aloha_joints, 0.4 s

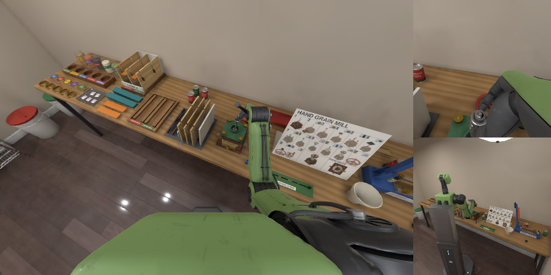R joints 18 4 102 -77 44, 605 -174 239, 24 35 -90, 82 -57 0, 15, tips 15 25 124, 16 65 126, 6 45 62, -10 43 56. Torso joints 922. Base. Head 0 58. Camera 119 0 803, 53 0 -85, 0 -100 0
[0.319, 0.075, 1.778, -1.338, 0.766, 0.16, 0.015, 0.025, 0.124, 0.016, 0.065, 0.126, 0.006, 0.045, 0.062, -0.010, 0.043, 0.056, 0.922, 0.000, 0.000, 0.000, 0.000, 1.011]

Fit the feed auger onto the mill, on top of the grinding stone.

[0.265, 0.070, 1.642, -1.147, 0.762, 0.00, 0.016, 0.037, 0.122, 0.017, 0.053, 0.122, 0.006, 0.045, 0.062, -0.010, 0.042, 0.056, 0.922, 0.000, 0.000, 0.000, 0.000, 1.011]
